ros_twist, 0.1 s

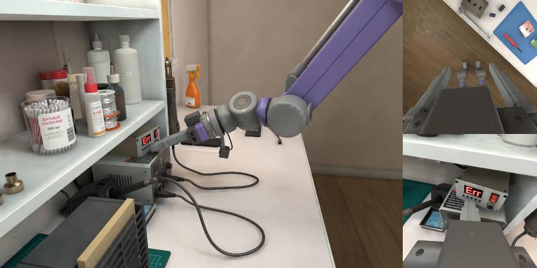R 363 -761 885, 74 -55 -38, -59 -80 0, 0. L 440 -16 998, 0 0 -100, 0 -100 0, 80. Camera 639 -109 1169, -50 -80 -34, -84 54 -2

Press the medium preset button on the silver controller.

right_twist: {linear: {x: 0.010, y: -0.015, z: -0.010}, angular: {x: 0.00, y: 0.00, z: 0.00}}
right_gripper: {position: 0.000}
left_twist: {linear: {x: 0.000, y: 0.000, z: 0.000}, angular: {x: 0.00, y: 0.00, z: 0.00}}
left_gripper: {position: 0.080}
